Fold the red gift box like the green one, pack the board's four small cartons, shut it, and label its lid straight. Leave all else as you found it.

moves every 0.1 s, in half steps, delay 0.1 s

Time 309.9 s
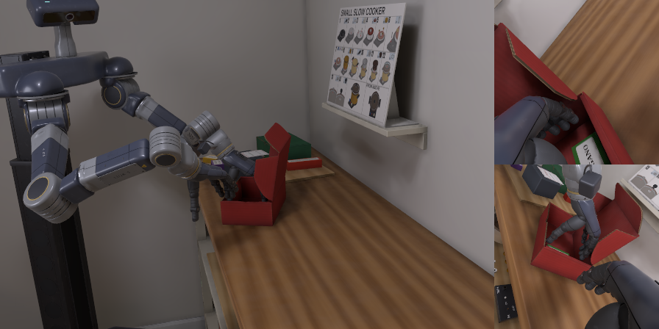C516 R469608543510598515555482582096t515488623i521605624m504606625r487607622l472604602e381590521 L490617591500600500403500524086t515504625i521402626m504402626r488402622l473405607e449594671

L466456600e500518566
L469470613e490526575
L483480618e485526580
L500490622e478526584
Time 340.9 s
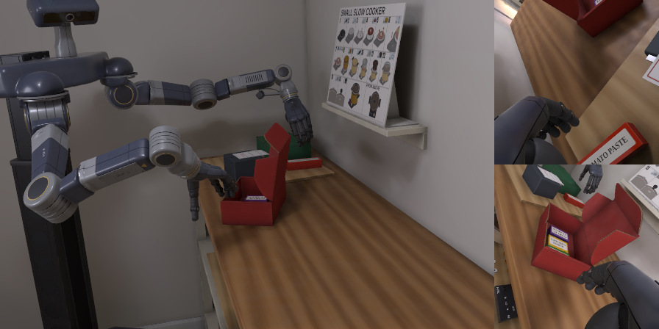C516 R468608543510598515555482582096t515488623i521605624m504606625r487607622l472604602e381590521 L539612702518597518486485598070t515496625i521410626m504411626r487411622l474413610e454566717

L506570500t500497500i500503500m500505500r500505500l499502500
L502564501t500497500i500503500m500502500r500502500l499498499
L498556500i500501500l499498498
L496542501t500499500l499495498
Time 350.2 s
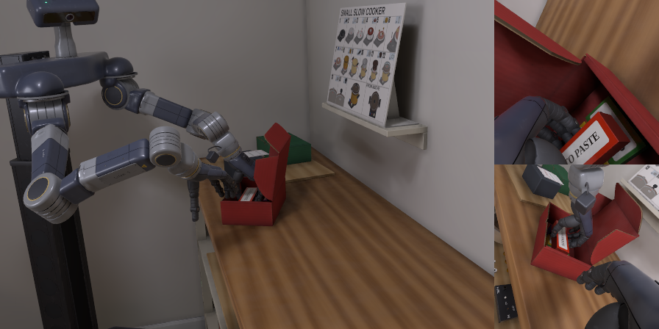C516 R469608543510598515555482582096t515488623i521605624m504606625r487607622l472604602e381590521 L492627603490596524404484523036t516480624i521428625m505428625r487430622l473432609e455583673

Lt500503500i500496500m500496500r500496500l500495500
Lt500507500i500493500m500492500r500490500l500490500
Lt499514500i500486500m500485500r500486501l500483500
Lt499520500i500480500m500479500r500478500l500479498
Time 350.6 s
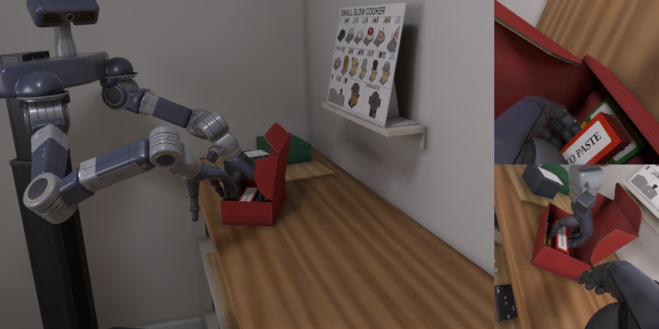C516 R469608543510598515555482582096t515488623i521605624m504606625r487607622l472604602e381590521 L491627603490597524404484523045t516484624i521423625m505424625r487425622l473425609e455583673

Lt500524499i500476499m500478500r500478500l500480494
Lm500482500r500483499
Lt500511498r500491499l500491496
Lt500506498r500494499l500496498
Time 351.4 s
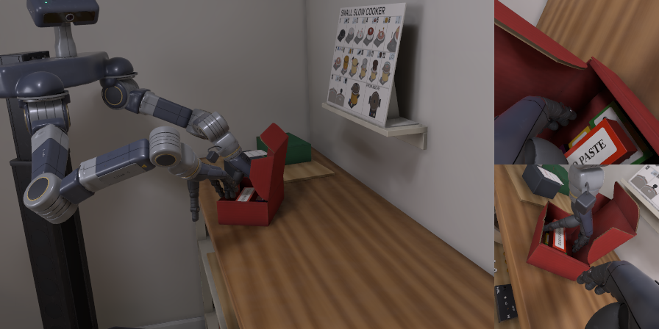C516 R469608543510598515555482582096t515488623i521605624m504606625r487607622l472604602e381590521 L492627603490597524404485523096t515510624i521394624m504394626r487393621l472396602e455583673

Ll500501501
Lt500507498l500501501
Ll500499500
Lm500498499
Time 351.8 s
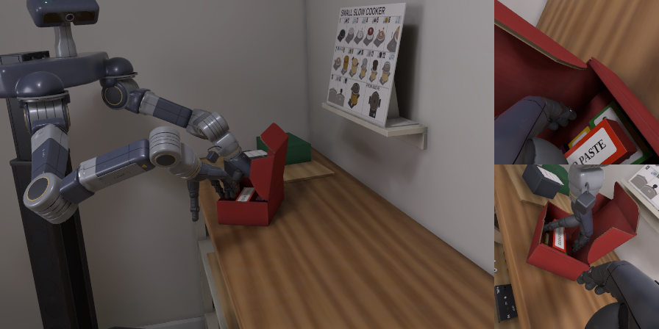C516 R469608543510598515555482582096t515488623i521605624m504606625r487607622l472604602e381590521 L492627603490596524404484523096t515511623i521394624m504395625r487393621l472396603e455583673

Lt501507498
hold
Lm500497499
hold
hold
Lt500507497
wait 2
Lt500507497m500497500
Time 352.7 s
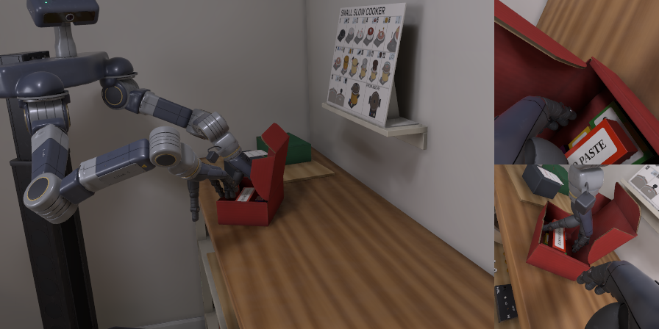C516 R469608543510598515555482582096t515488623i521605624m504606625r487607622l472604602e381590521 L492627603490597524404485523096t515512623i521394624m504394625r487393621l473397603e455584673

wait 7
Lm499497499
hold
hold
hold
L499498504t500508497
Le502492501
Lt500507497
hold
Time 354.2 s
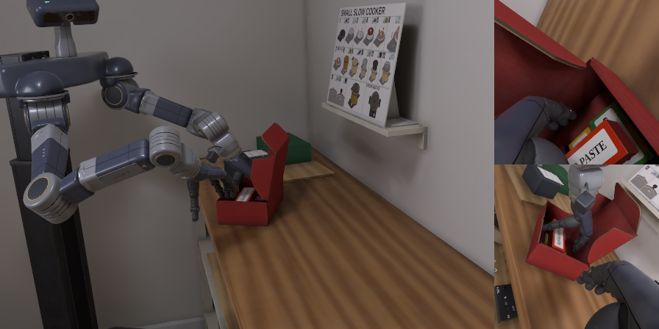C516 R469608543510598515555482582096t515488623i521605624m504606625r487607622l472604602e381590521 L492627603490597524404485523096t515513623i521394624m504394626r487393621l473396603e455583674

Lm500497498
hold
hold
hold
hold
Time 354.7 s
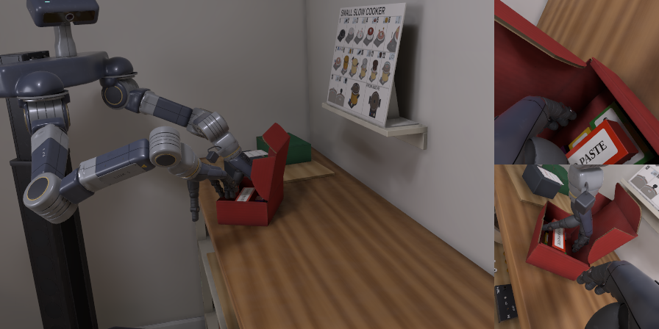C516 R469608543510598515555482582096t515488623i521605624m504606625r487607622l472604602e381590521 L492627603490597524404485523096t515513623i521394624m504394625r487393621l473396603e455583674

Lt500506497
L499496502
L499494502m500496500
L499482502
L499464502t499505498
L492442508495502497500t499504498
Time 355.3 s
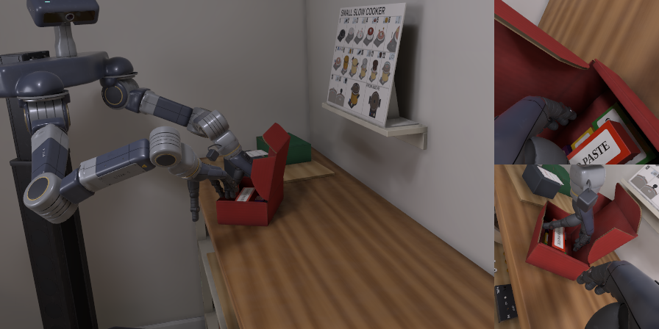C516 R469608543510598515555482582096t515488623i521605624m504606625r487607622l472604602e381590521 L492624603490597524404485523096t516514622i521394624m504393625r487393621l473396603e455582674

L483422521489504488500m499498499
L474418537482508478500t500497502m500501500e510494563
L464428553474512470500t500495503m500503501
L456438563468514465500
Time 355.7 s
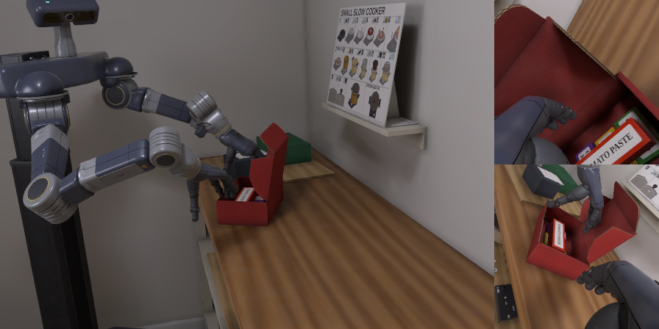C516 R469608543510598515555482582096t515488623i521605624m504606625r487607622l472604602e381590521 L488608608504599514404499528096t515515622i521394624m504391625r487393621l473396603e457580681

L451440568465516459500
L454444563467514461500
L471466538482508478500e475518562
L489488513494504493500
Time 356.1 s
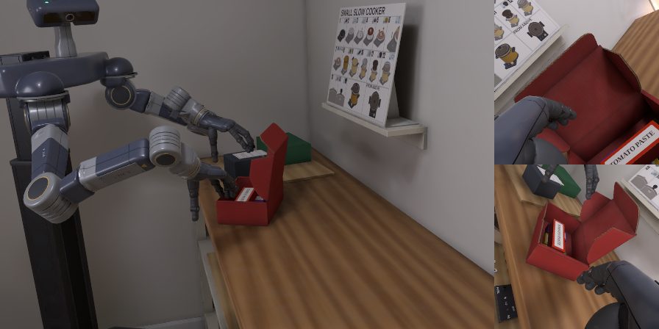C516 R468608543510598515555482582096t515488623i521605624m504606625r487607622l472604602e381590521 L480596620531594489412533534096t515512623i521394624m504393626r487393621l473396603e451588705

hold
L500502498
hold
hold
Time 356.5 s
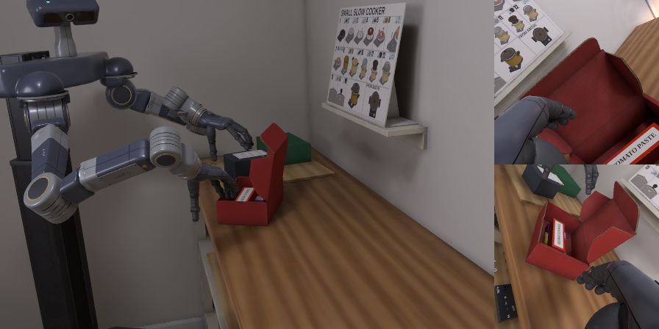C516 R469608543510598515555482582096t515488623i521605624m504606625r487607622l472604602e382590521 L480596620532594488413534535096t515512623i521394624m504393626r487393621l473396603e450588708

L497500503
hold
hold
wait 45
R506510546499486502500 L517456485500504500500
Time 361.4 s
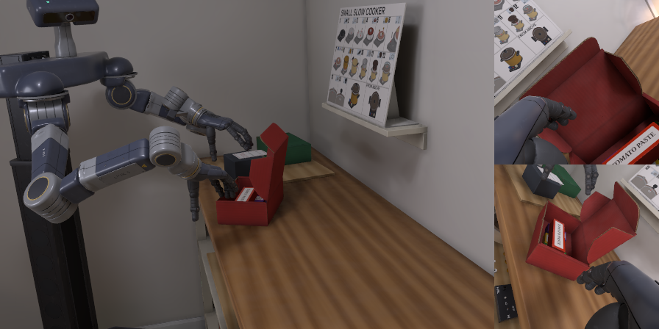C516 R469608543510598515555482582096t515488623i521605624m504606625r487607622l472604602e381590521 L480596620532594488413534535096t515512623i521394624m504393626r487393621l473396603e450588708

R511520592500472506500 L539416467500508500500e536442464
R515524608498466509500 L550406460500508500500e539430459
R514524602498468507500 L552420462500508500500
R510528580499478504500 L558464460
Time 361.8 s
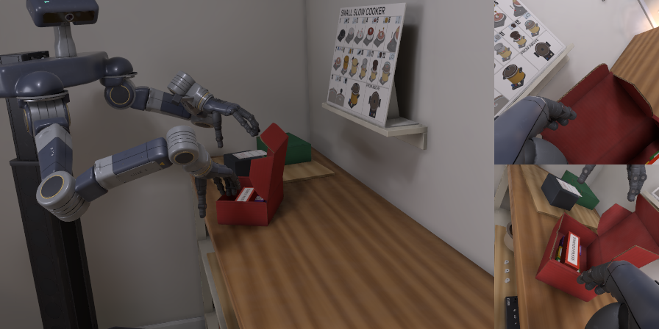C516 R471612558503599515541485590096t515488623i521605624m504606625r487607622l472604602e389590524 L487582614531594487414534538096t515512623i521395624m504394626r487393621l473396603e456578702

R505532552500488502500 L568512458498502499500
R501532527e509506510 L572542457e499512473
R501528510500498500500 L566554458500500500500e499512473
R499526496 L533562469503500505500e498516476
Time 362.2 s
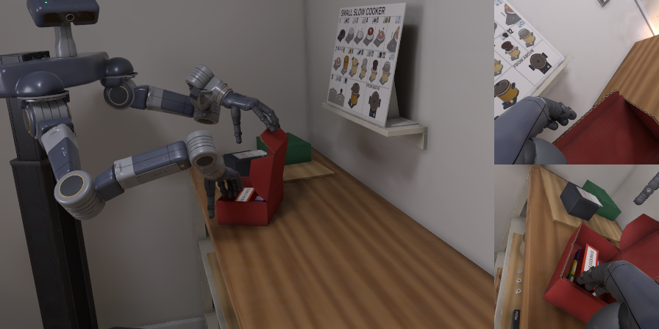C516 R472619571499599515530486594096t515488623i521605624m504606625r487607622l472604602e395592528 L501581605530594486415534541096t515512623i521395624m504394626r487393621l473396603e458575695

R494528491 L493564481505500511500
R493524489 L455540495505498511500
R494524493m500495502r500499500 L431516503505498511500
Rm500493503 L425502507505498513500
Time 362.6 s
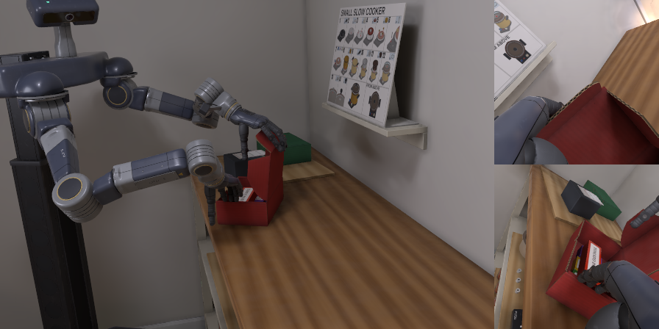C516 R472622569501599517530483594096t515488623i521609623m504612623r487609621l472604602e393594529 L499593600523597489412526541096t515512623i521393624m504394626r487393621l473396603e457579690

R497520497i500495502m500491503r500497501 L428500508508498515500e504492491
Ri500494502m500490503r500496501 L437500510508500516500
Ri500493502m500488503 L447502511509500520500
Ri500493503m500487504r500496501 L453504512513500526500i501502501
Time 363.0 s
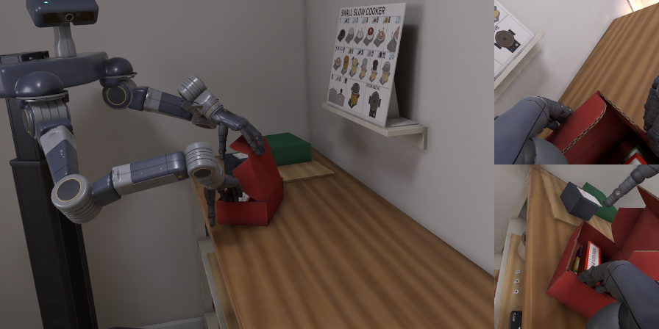C516 R472622569502598519530482594096t515488623i521609623m504612623r487609621l472604602e393594529 L486593602514599494410516541096t515512623i521393624m504394626r487393621l473396603e458578689

Ri500493503m500487504r501496501 L459506510513500528500i501503501
Ri500492503m500486504 L475504506509500518500m500501500
Rm499485504r500496501 Li500505502
Ri500493502m499484503 Lm500502500
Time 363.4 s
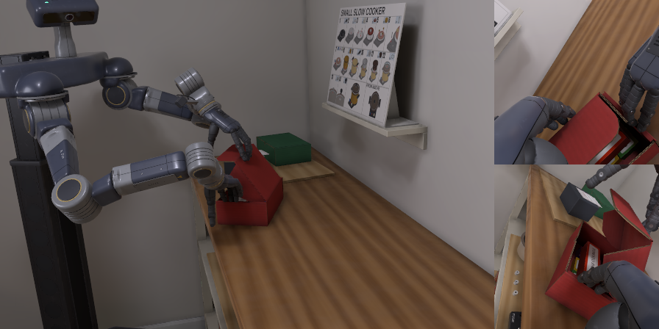C516 R472622569502598519530481594096t515488623i521607624m504611624r488607621l472604602e393595529 L477594605497600502409497541096t515512623i521392623m504392625r487393621l473396603e458577685

Rm499484503r500497501 Li500505502
Rm499483503r500498501 Li500505502m500502500
Li500505502m500502500
R496516493i500496501m500483503r500499501 Lt500495501i500503501m500506500r500506500l500504502
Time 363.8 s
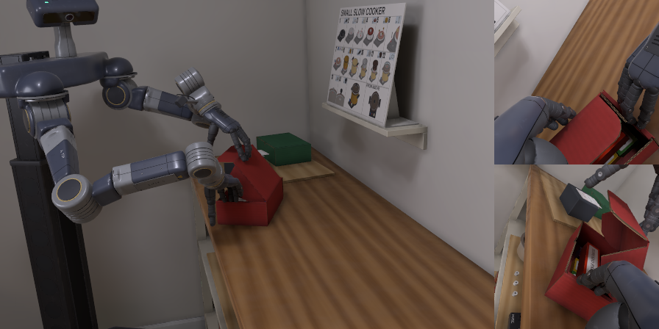C516 R472622570502598519529481594096t515488623i521604625m504609625r488605622l472604602e393595529 L477594605497600502409496541096t515512623i522393624m504394625r487393621l473396603e458577685

R497494495m500482503r500500501 L500500498t500488501i500501500m500512500r500513500l500510505
R498470492i500497501 L499502496500500502500t500485501m500501500r500513500l500510505
R492460484493508504500i500502499m499485501r500502499 L496502499503500505500t500496502i499502501m500500501r500501500l499498499
R491460473496520501500i500507498m499496500 L492504500504498509500t500498502i499503502
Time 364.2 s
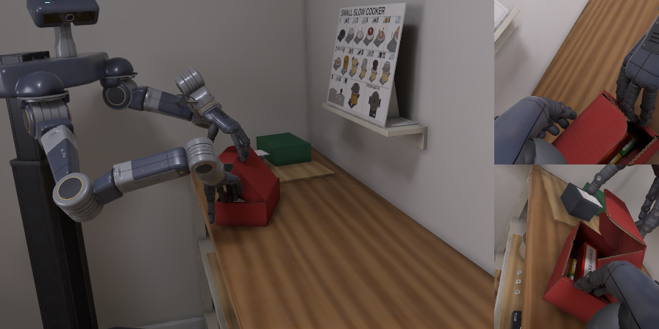C516 R472619569500599517530484594095t515488623i521597627m504599627r488605623l472604602e394593528 L477594604496600502409496541089t515501624i522395624m504400625r487405621l473406607e458577684

R511474468498538500500i500508498m500510499 L488508501506498515500t500496500i499508502m500505500r500501500l500496498
R537488468498554500500i500507498m500513498e485496491 L490514502509500518500t500493500i500507502r500501500l500502501
R566504475500560502500m501510498e501494498 L500522502508502515500r500502500
R585516485500558502500 L510526499504500509500r500502500l500502501
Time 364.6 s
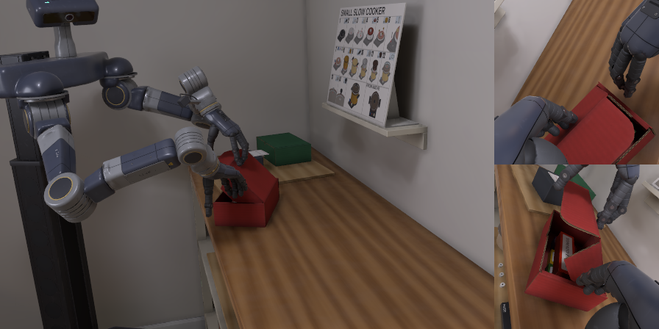C516 R475614562503599515554486583096t515488623i521604625m504601627r488607622l472604602e390592526 L475596604486599507410484540079t515496626i521402627m504401625r487404621l472402606e458576682

R597524498500550502500 L512526497501498504500r500502500
R595530517500538500500m500501500 L511522493498498499500t500499500i500499500
R569536553498516500500 L510520491497498495500t500498500m500501500e499504502
R539540579497500503500 L510518491496498493500t500496500i501500500
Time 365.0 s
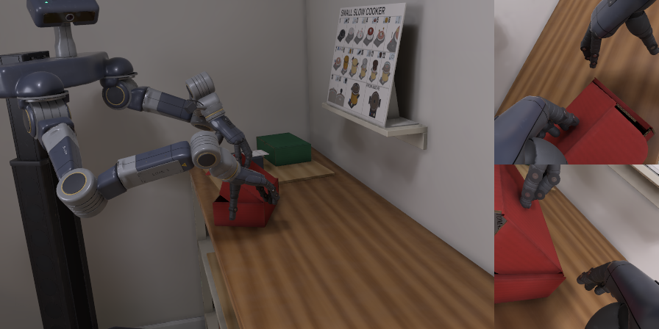C516 R496619561507599514581486557096t515488623i521606624m504606625r488607622l472604602e398591529 L477601603483598508410481540076t515495626i520405627m504402625r487405621l472404607e458578681

R512534579497494503500 L509512494496498491500t500495500i500502500m500502500
R495526563498494500500e512506515 L503510497495500489500i500501500r500501500
R490514535e503504505 L501508498495500487500t501499499i500499499l500501500
R491504513 L500506500495500487500r500502500l500501501
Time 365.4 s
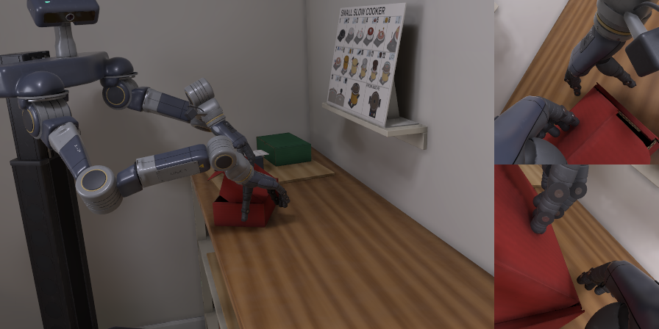C516 R500626576504599512580489559096t515488623i521606624m504606625r488607622l472604602e404592535 L480604601489599505409488539074t514494626i520405627m504404625r487405621l472404607e457579682

R495500503500500500500 Lt501498500i500500499m500501500l500502501
Lt501496500i500502500m500503500l500502501
Lt501495500i500503500r500502500l500503501
hold
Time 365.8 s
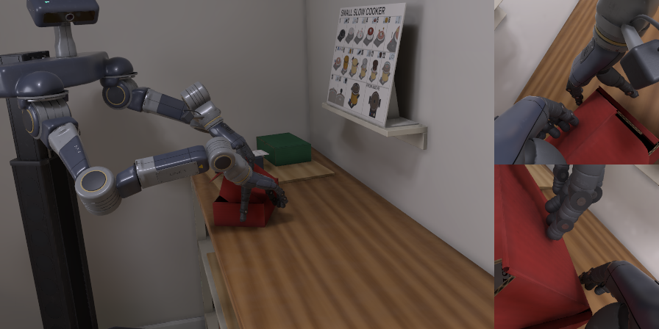C516 R499627578504599512580489559096t515488623i521606624m504606625r488607622l472604602e404592535 L480605601495600503408494540074t514495625i521405626m504405625r487407621l472406607e457581684

Lt501495500i500502500m500502500l500502501
Lt501495500i500502500m500502500r500502500
Lt501495500i500503500m500502500
Lt501494500m500502500l500502501
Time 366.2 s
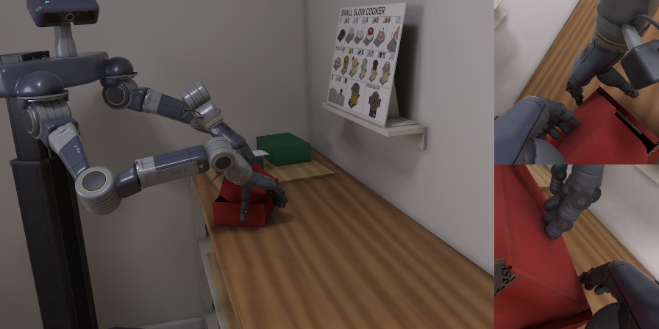C516 R499627578504599512580489559096t515488623i521606624m504606625r488607622l472604602e404592535 L480605601495600503408494540070t514493625i520407626m504408625r487410621l472409609e457581684

Li500503500m500502500r500502500
L500498500i500503500
R500500498 Lt502494500i500504500m500502500l500501500
L500500500r500501500l500501500
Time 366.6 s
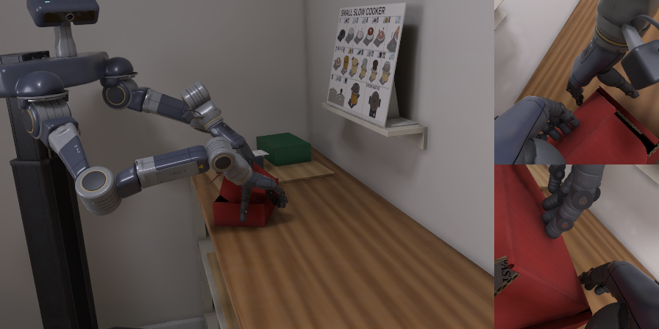C516 R499627578504599512580489559096t515488623i521606624m504606625r488607622l472604602e404592535 L480605601495600503408494540068t514492624i520408626m504410625r487411621l472410609e457580683

Lt502495500l500501500
Lt502497500i500501500
Lt501498500r500501500
R496498501 L498502499498500499500t501499500m499500500
R486498495500496500500 L494512493496496491500t500499500i500501500m500499500r500500501
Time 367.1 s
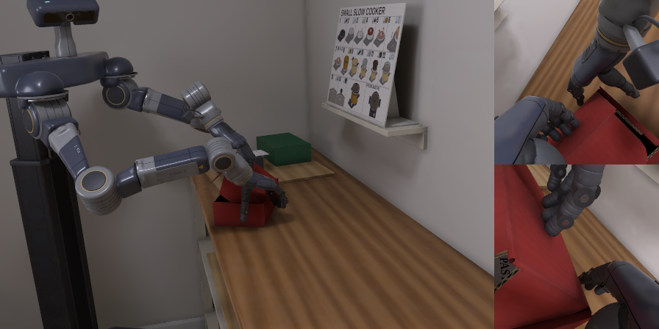C516 R499627577504599512580489559096t515488623i521606624m504606625r488607622l472604602e404592535 L480604601495600503408494540067t514492624i520409626m504411625r487412621l473412609e457580683

R477500491500492500500 L493520487494494485500t501500500i500499500r500498500l500499500
L495522487494496485500t500501500i500497500m501497500r500497500
L501520489495496489500t501501500m500498500l500499500
L509518494496498493500i500499500r500498500l500498499
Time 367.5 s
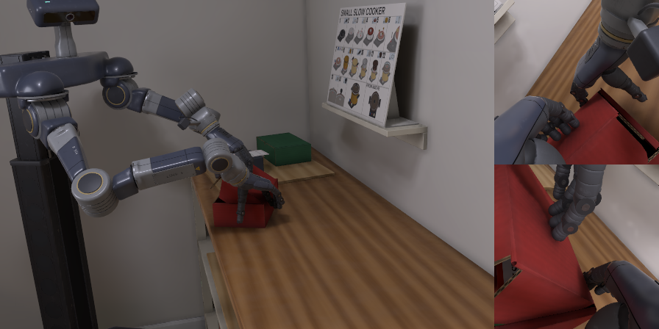C516 R497627576504599512578489562096t515488623i520607624m504606625r488607622l472604602e402593534 L480608598504600499407504537074t512497624i520407626m504409625r487411622l473411609e456584683

R497498503i502499501 L514516497t503497501i500503500
L516512496t503495501
L512510497500500500500t504493501
Ri502498501 L504512499499500496500t504491501i500501500
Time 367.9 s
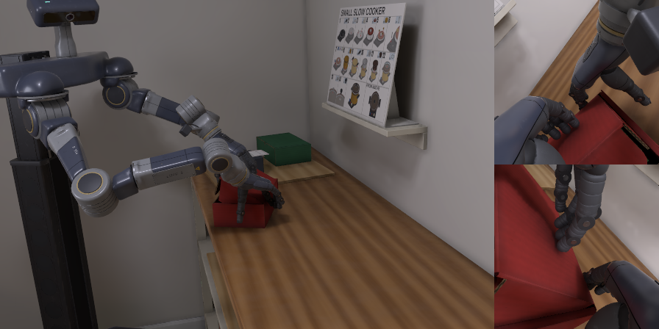C516 R497627576504599512578489562096t515488623i520607624m504606625r488607622l472604602e402593534 L483611597506600498407506536077t512501624i520409626m504408625r487409622l473412610e455585684

Ri503498501 L498514500496500493500t504490501
L492514502496500491500t504489501
L488514503496498491500t504488501
L486514503498498492500t504488501
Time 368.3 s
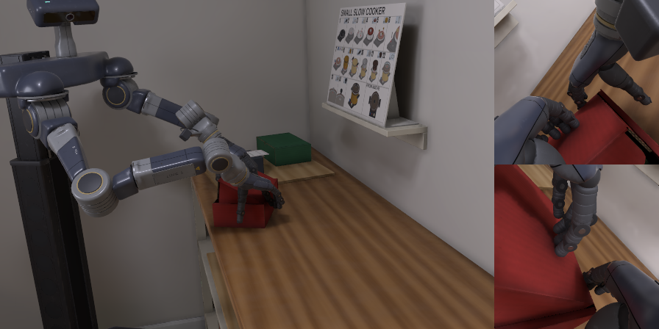C516 R497627576504599512578489562096t515488623i521606624m504606625r488607622l472604602e402593534 L483613597509599496407510536076t513500624i520409625m504408625r487409622l473412610e454587685

L486512503499500494500t504488501i500502500
L488510503t504489501i500504501
Lt504490501m500504500
Li500507501
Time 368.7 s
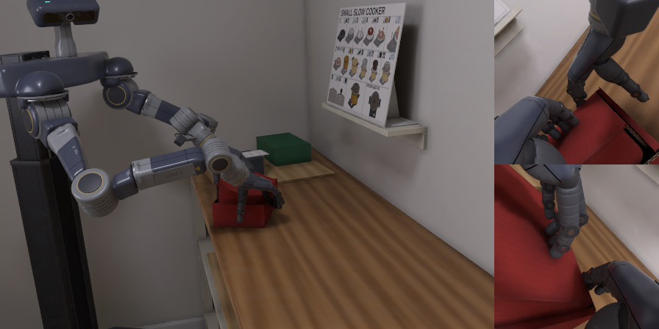C516 R497627576504599512578489562096t515488623i521606624m504606625r488607622l472604602e402593534 L481615598514599494408516536075t514495625i520406625m504405625r487409622l473412610e453589686

Lt504491500m500506500
Lt502497500i500502500m500501500r500501500l499497499
L494504501t501499500i501500500r500501500l500499500
L490504502501498504500t500501500i500499500m500499500r500499500e503494497
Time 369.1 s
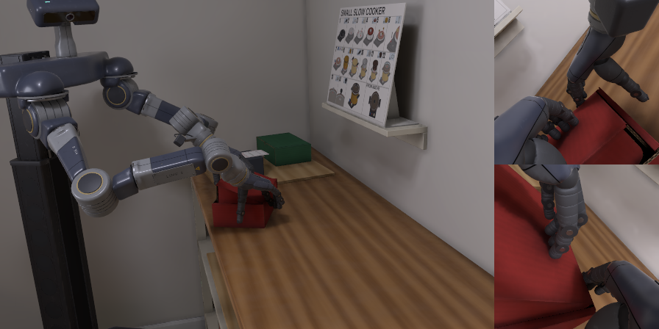C516 R497627576504599512578489562096t515488623i522606624m504606625r488607622l472604602e402593534 L481615598515599494408516536076t514496625i520405625m504405625r487410622l473412610e453590686

L490506502501498506500t500501500i500498500m500498500r500497500l500498499
R497498503 L488506503504498507500t500502500i500498500m500497500r500495500l500497499
R501494496i501499500 L488508503505500511500t500505500i500499501m500496500r500494500l500495498
R504486483500498498500 L486512503505500513500t501513499i500493499m500492500r500486500l499488495
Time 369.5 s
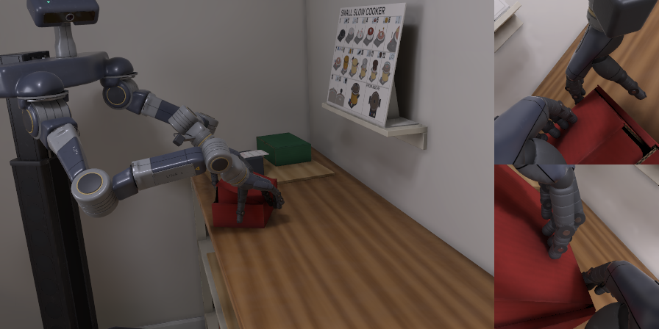C516 R497627576504599512578489562096t515488623i522605624m504606625r488607622l472604602e402593534 L479616598512599496407512535083t514498625i520400625m504400624r487406622l473409609e453589686

R501470463499498496500 L487518505505500513500t501512499i501494499m501492501l499488494
R493456442500500492500i499503499 L489524505505500513500i501495499m501494501r500493500l499491495
R479444425502504485500i499505498 L491524504505500511500t500503499i501497499
R458438424503506481500e437506464 L490520502502500510500i501500500l499496498
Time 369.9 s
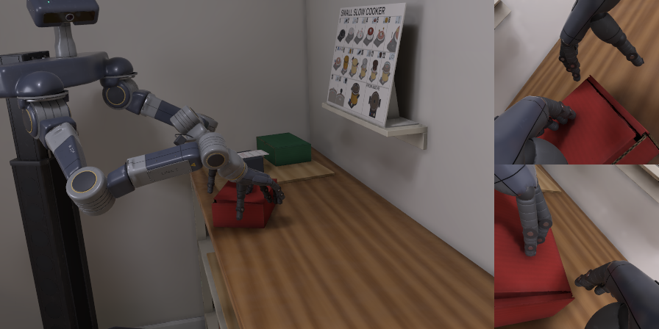C516 R497620566509599512577486562096t515488623i522602625m504606625r488607622l472604602e401591532 L477619599504600499406504535096t515511623i521393624m504390625r487393622l473399604e453589685

R428440446507504480500e416522470 L492512502502500508500i500501501m500501501
R406444470513502478500e401542484 L495504503m501503502
R393448486517502477500e395556502 L498474509m501505502
R395454494515500480500e405554516 L497444521501502504500m501507502
